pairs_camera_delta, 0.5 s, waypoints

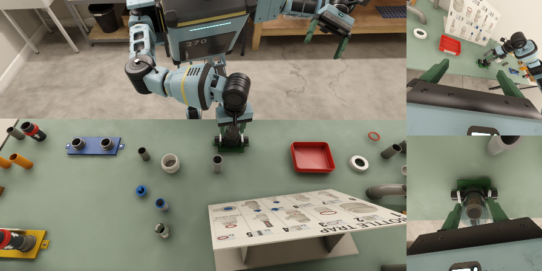R 103 -16 766, 5 53 85, -99 16 -4, 59. L 402 -296 716, -40 92 -3, -90 -40 -16, 110. Base. Camera 738, -5 -53 -85

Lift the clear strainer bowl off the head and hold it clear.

R: position x=+0 y=+0 z=+0 rotation rx=+3.5 ry=+34.6 rz=+55.3 | base forward=+0 left=+0 turn_left=+0.0
